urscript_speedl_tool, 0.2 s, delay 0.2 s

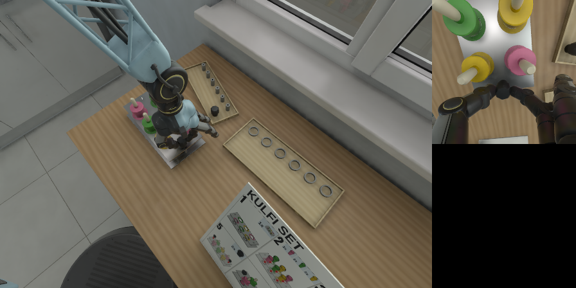R -115 595 308, 0 100 0, 88 0 48, 22, tips 0 -26 175, 30 102 174, 0 20 177, -30 100 174. Base. Camera 689, -2 90 44, 100 2 0

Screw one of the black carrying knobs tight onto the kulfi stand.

speedl(in_tool([-0.004, 0.001, -0.005, 0.00, 0.00, 0.00]), a=5)
rq_move(240)
set_thumb([0.000, -0.080, 0.030])
set_index([0.000, -0.016, 0.014])
set_middle([0.000, 0.111, 0.050])
set_ring([0.000, 0.024, -0.011])
set_base([0.000, 0.000, 0.00])
